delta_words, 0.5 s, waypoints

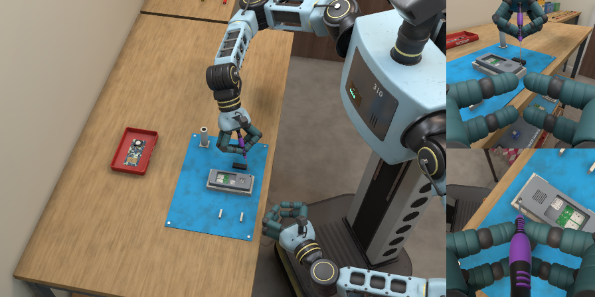R 53 1070 819, 24 83 -50, -91 1 -42, 3, tips 18 -10 107, 19 9 108, -19 5 109, -19 -4 109. L 134 1059 647, -42 12 90, 91 0 42, 3, tips 19 10 109, 19 -10 109, -19 -10 109, -19 10 109. Base. Camera 1135, 0 79 62, 100 0 0

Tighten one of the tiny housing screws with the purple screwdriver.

R left 3 down 11 away 4 tipnear 10 ccw 1 tipright 4 close 3t500510492i507485486m500482484r500518483 L right 0 close 1t500500499i500500500m500500500r500499500 B500500500
